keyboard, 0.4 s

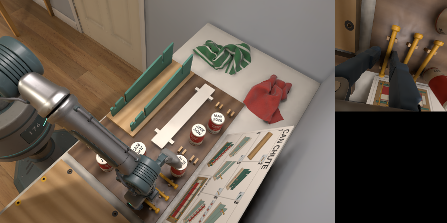R -35 853 177, 0 100 0, 62 0 79, 26. Base. Camera 885, 4 86 51, 100 -5 0

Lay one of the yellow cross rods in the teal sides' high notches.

> a2 f4 s2
